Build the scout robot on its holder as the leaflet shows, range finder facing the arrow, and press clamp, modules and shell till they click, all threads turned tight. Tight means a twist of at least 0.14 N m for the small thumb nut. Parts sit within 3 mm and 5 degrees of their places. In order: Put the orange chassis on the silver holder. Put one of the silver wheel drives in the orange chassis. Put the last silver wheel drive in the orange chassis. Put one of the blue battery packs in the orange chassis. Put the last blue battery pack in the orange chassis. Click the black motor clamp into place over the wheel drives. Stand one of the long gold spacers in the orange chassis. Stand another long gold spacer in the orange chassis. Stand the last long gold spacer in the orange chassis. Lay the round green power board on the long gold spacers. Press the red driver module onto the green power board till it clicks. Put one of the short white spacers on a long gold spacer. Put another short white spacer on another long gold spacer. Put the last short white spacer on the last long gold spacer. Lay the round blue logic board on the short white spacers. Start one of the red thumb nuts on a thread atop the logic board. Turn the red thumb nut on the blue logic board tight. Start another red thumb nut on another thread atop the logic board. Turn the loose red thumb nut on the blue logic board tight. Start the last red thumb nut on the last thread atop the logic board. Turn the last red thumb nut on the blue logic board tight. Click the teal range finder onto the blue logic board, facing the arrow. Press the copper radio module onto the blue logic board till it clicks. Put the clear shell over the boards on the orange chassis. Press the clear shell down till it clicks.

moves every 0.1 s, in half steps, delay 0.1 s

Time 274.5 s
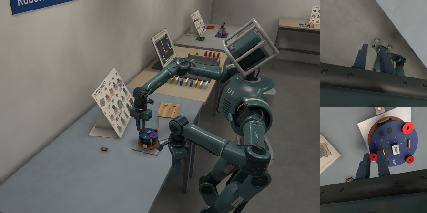C528 R483715588502600499590498456017e535639637 L523698489500600500477500597027e585648445

hold
R500500500500454500510
R500500500500408500508
R500498500499390502500
R500498500497388501500
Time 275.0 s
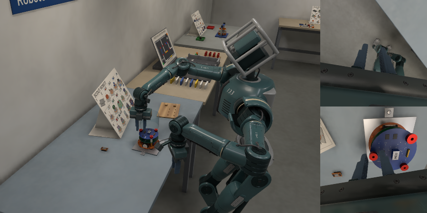C528 R483715588502600499600498505025e535641638 L523698489500600500477500597027e585648445

R500500500498388499500
R499500502499388502500
R500500500499386502500
R500500500499388502500
R500502500499388502500
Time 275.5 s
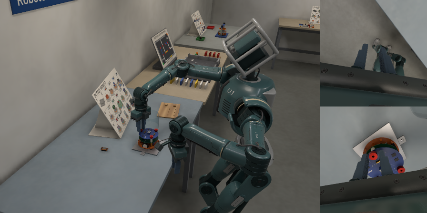C528 R483715588502600499548500588025e534644640 L523698489500600500477500597027e585648445

R500500500499388502500
R500500500500388500500
R500500500498388499500
R498502499497388501500
R500500500497388501500
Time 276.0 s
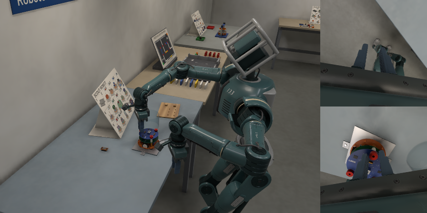C528 R482715588502600499451502587025e534647641 L523698489500600500477500597027e585648445

R500500500499388502500
R500500500499388502500
R500500500499388502500
R500500500497388501500
R500500500497388501500
